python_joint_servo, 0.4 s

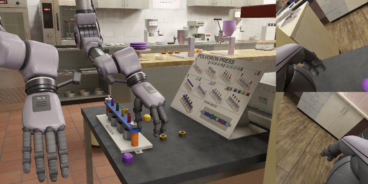R joints 39 -20 31 147 38 -152, 621 60 124, 0 0 -100, 100 0 0, 96, tips 15 -12 123, 26 105 124, 5 106 125, -16 106 122, -40 102 103. L joints -2 3 83 -17 -47 33, 460 337 88, 0 1 -100, -91 -41 -1, 59, tips 12 -13 124, 24 -86 126, 5 -86 125, -11 -40 66, -27 -38 59. Torso joints 725. Base. Camera 1143 37 397, -90 35 -25, 37 93 0
right.servo_j([0.689, -0.346, 0.536, 2.560, 0.666, -2.649])
right.gripper.move(0.096)
right.move_thumb(0.015, -0.012, 0.123)
right.move_index(0.026, 0.105, 0.124)
right.move_middle(0.005, 0.106, 0.125)
right.move_ring(-0.016, 0.106, 0.122)
right.move_little(-0.040, 0.102, 0.103)
left.servo_j([-0.043, 0.057, 1.446, -0.290, -0.828, 0.576])
left.gripper.move(0.059)
left.move_thumb(0.012, -0.013, 0.124)
left.move_index(0.024, -0.086, 0.126)
left.move_middle(0.005, -0.086, 0.125)
left.move_ring(-0.011, -0.040, 0.066)
left.move_little(-0.027, -0.038, 0.059)
torso.move(0.725)
base.move(0.000, 0.000, 0.000)

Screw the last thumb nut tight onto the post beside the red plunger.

left.servo_j([-0.077, 0.015, 1.478, -0.340, -0.831, 0.591])
left.gripper.move(0.066)
left.move_thumb(0.019, -0.005, 0.125)
left.move_ring(-0.012, -0.041, 0.065)
